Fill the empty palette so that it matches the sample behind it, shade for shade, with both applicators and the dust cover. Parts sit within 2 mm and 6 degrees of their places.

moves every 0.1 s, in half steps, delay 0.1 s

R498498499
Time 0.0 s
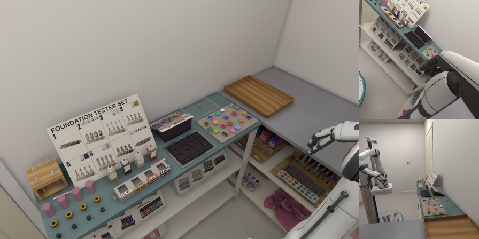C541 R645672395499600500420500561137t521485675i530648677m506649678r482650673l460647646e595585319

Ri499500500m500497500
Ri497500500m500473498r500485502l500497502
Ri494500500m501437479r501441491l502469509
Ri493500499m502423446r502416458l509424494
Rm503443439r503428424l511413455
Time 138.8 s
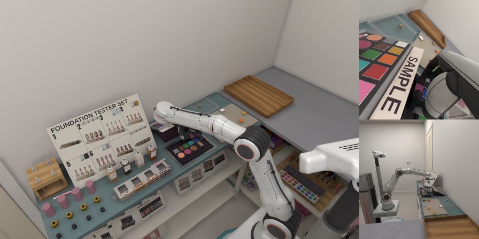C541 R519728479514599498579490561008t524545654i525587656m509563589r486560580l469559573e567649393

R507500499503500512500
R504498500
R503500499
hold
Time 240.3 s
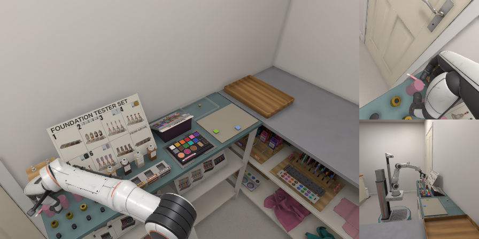C541 R376719369500600499408500539023t524536654i524599656m509563600r486558589l470555582e502638319

R502470501l501500502
R502480501
R502492501r500500503
hold
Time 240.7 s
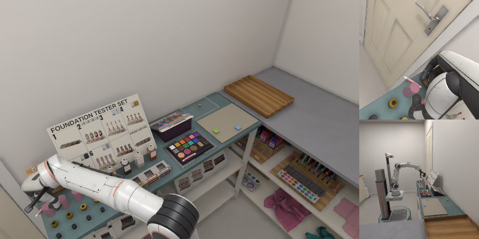C541 R376714369499600499408499539025t524534655i524599656m508562605r486558591l470555584e502638319

Rr500499502
hold
hold
R503498499
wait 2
R491498496508508497500t501507500i501495501
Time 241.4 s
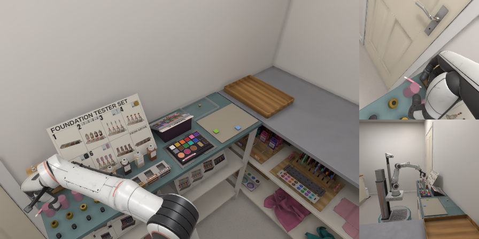C541 R376714369499600499408500539025t524534655i524599656m508562605r486557594l470555585e502638319

R480498490518516495500t500512500i501489501
R473498487522518495500t500512500i501488501
R470496488523520494500t500500499i500499499
R469496490524522492500t501500498i501498497m500500497r500501497l500501497
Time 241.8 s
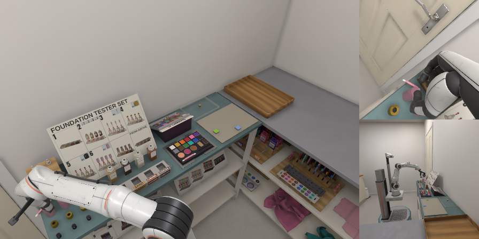C541 R372715368503599511413497549009t524546655i525589657m508562605r486557594l470555585e499638318

R469498490526522493500t500496500i500497499m500500501r499500500l500501500
R469498490525522490500t500501501r500500501l500500501
R469500490524520487500t500504501i500497501
R470512494524520487500t500504499i500499499m501500500r501500500l501500500
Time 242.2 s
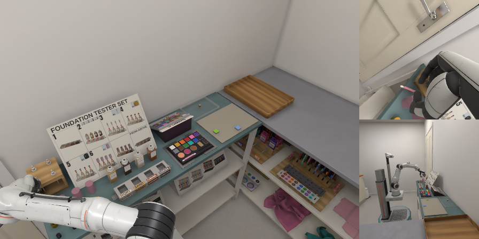C541 R365714367513596526422494562010t524543655i525587656m509562605r486557594l470556585e489642316

R476524499520520490500t500502500i500499500m500500501r499500500
R488540505514512494500t500500499i500498500m500501500r499500500
R502548510506504496500t500502499i500496499m500500498r500500497l500500498
R509546513t500499500i500499500m500501500r501500500l500499500
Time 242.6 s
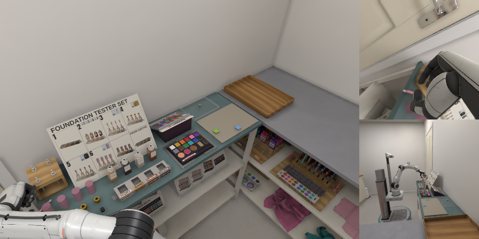C541 R362721368522591536429490570007t525546654i525586657m509562605r485557594l470556584e477648315

R508536511t500503500i500497499m500500499r500500499l500500499
R506522505t500500501i500501501m500500502r500500502l500500501
hold
Rr500500501
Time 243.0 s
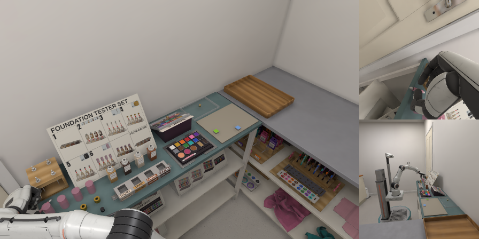C541 R363728370523591536429490570004t525548654i525585656m509562604r486557593l470556584e475649315

hold
hold
R504502502
R504506502
R503508504
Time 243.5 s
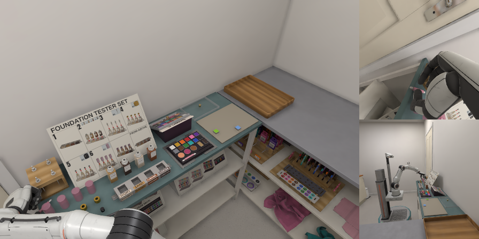C541 R363728370523591536429490570005t525547654i525586657m509562605r486557594l469556584e476649315

R503508504
R505510503
R505508503
hold
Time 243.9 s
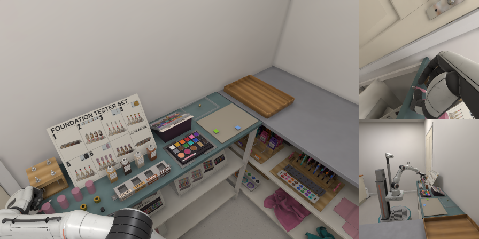C541 R363731371523591536429490570005t525547654i525586657m509562605r486557594l469556584e475649316

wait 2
Rt500505500i500495500
hold
Rt500505500i501495500
Rt500503500i501494500
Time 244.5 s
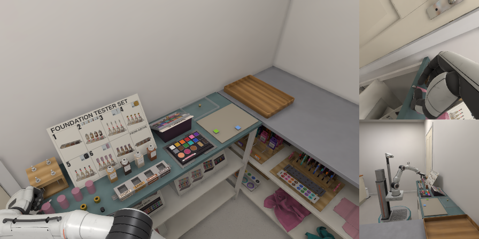C541 R363731371523591536429490570000t525551655i525582657m509562605r486557594l469556584e475649316

Rt500503500
Rt500503500i501494500
Rt500504500
Rt500500499i500498498
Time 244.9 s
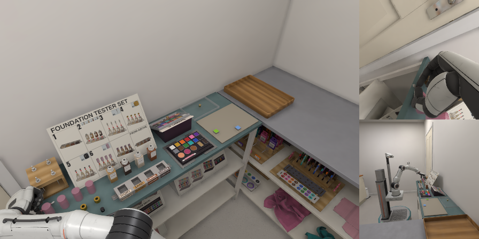C541 R363731371523591536429490570000t525554655i526577658m509562605r486557594l469556584e475649316

R503500499t500503497i500496496m500500497r500500497l501500498
Rt501504497i501494496m500499495r500500496l501501496
Rt501506497r500500496
Rt501507497i501493497m500500495r500500496l501501496
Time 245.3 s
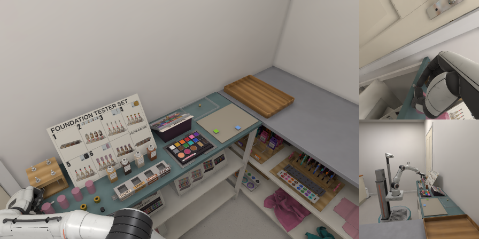C541 R363731371523591536429490570000t524553654i527577657m509561602r486557591l470556581e475649316

Rm500500495r500500496l501501497
Rt501506498i501494497r500500496l501501497
Rt501504499i501496498m500500496r500501496l500501497
Rm500500496r500501496l500501497
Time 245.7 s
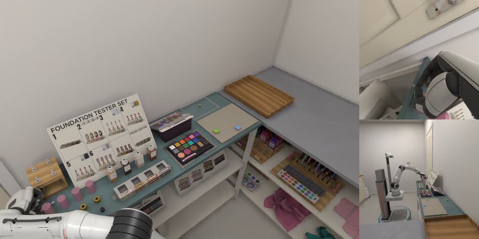C541 R363731371523591536429490570000t524553654i526577657m509561596r486557586l470557578e475649316

Rm500501497l500501497
Rm500502498r499502498
hold
hold
R502496501
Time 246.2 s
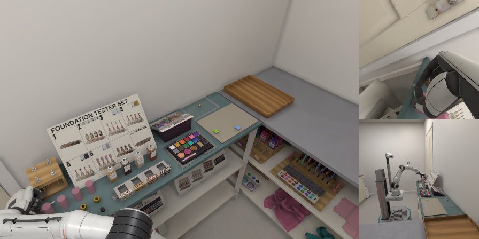C541 R363731371523591536429490570000t524553655i526577657m509563592r486559582l470559574e475649316

R502494501
R503490499
R503488499
R501486498
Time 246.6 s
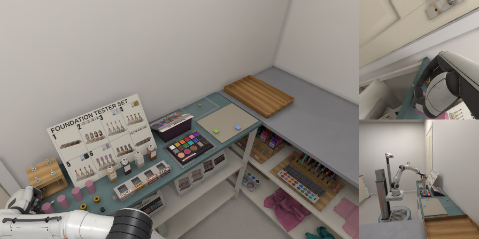C541 R363730371523591536429490570000t524553655i526577657m509563592r486559582l470559574e475649316

R501486498
R503486499
R503490499
R503494499
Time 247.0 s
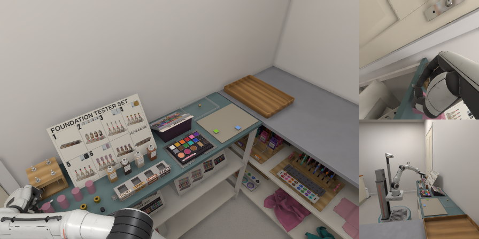C541 R363728371523591536429490570000t524553655i527577657m509563592r486559582l470559574e476648315

hold
hold
R502480496
R501462494
R500444491t501504498r500501500
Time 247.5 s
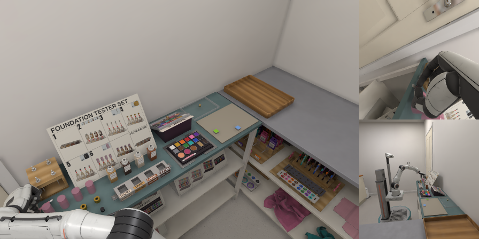C541 R363727370523591536429490570000t525553655i527577657m509563592r486559582l470559574e476648315

R503436490
R511422487496500503500m500500499r500501499
R522414486493502505500
R543416494490504506500
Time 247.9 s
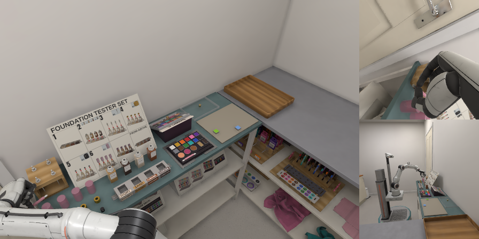C541 R364710368521592534429490570000t525553655i527577657m509563592r486560582l470559574e481645314

R560428505488504505500t501505497m500500499
R575450524488504507500t501506497i501495497r500501498l500500499
R586470538490504506500i501494497m500501498
R590484544491504505500t501507496i501493496l500501499
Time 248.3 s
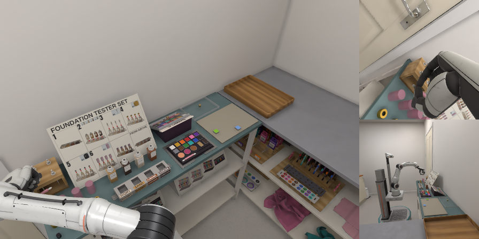C541 R377698370517595526431492572000t525553655i527577657m510563591r486560581l469559573e497639315

R589490546491504505500t501508496r499501499
R590492548491502505500
R589492550493502505500
R589492550493504505500
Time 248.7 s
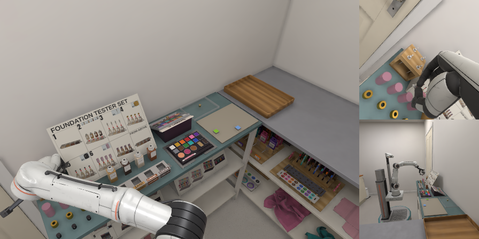C541 R396696380513597520433494574000t524553655i526577657m509564589r485561580l469560573e513636313

R588494552491504505500
R586494556491504505500
R585494557493504505500
R585494557494504504500
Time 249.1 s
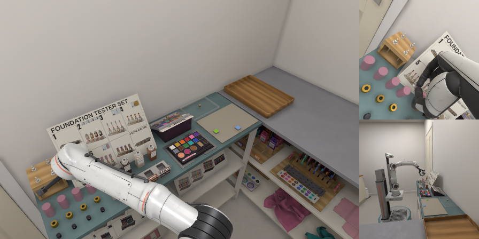C541 R412695390510599513435496576000t524553655i526577657m509564589r485561580l469560573e522635310

R581496557494502504500
R579498561493502505500
R580496564493504505500
R579498566494504504500
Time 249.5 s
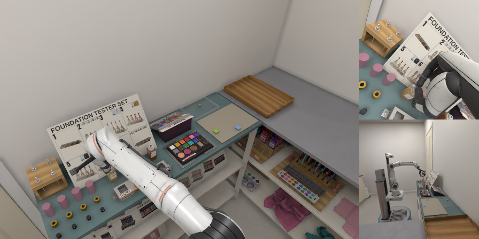C541 R431694404505600507436498577000t524553655i526577657m509564589r485561580l469560573e526635305

R577500565494504504500
R574500563494504504500
R567500559496504505500
R551500545496502503500
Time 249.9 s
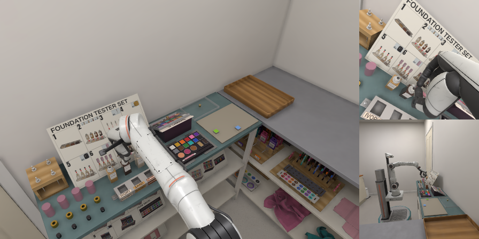C541 R445694416501600501438500578000t524553655i526577657m509564589r485561580l469560573e525635306

R536500531497502501500
R517498515
hold
Rt501507497i501494497r500500499l500500499
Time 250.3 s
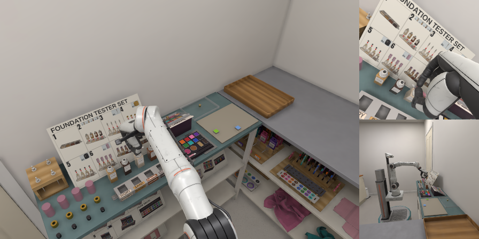C541 R453694424499600499439500579000t524553655i526577657m509564589r485561580l469560573e523635309

Rt501505498i501496498m500500499
Rt501504498i501497498m500499501r500500501l501499500
Rm500499502l501499502
Rr500499502
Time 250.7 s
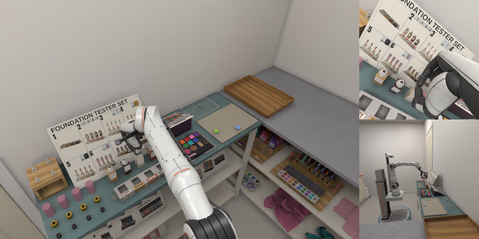C541 R453695424500600499439500579000t525553655i527577657m510564590r486561580l469559572e523635309

R498500499m500500502
hold
hold
hold
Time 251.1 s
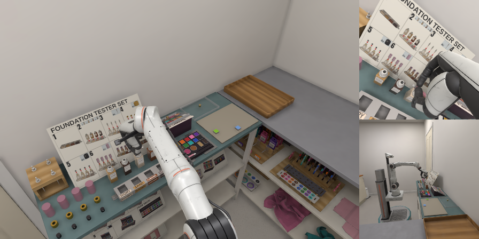C541 R452695424500600499439500579000t525553655i527577657m510563592r486560582l469559574e523635309

B500498501
B499492501
B498481500
R504498500499500502500 B497471499
B496462499
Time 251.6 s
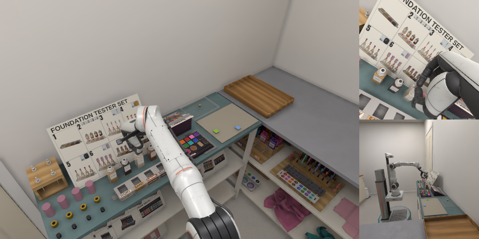C541 R455695425500600499439500579000t525553655i527577657m510563592r486560582l469559574e526635311

B495454500
B494446500
B494440500
B493436499
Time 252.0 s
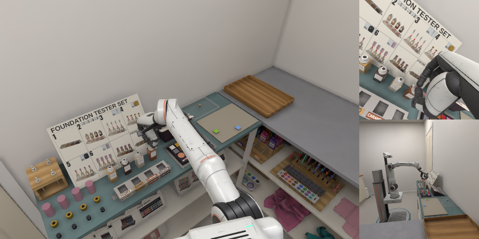C541 R475695438500600499439500579000t525553655i527577657m510563592r486560582l469559574e548635325

B493435499
B493434500
B493433500
B492435499
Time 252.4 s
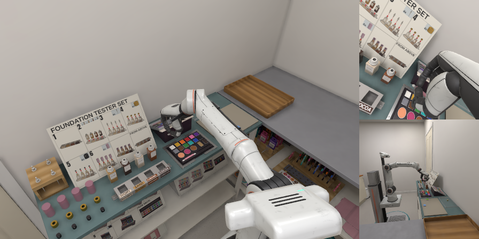C541 R497695452499600499439500579000t525553655i527577657m510563592r486560582l469559574e567635337

B493437499
B494443500
B495449500
B495456499
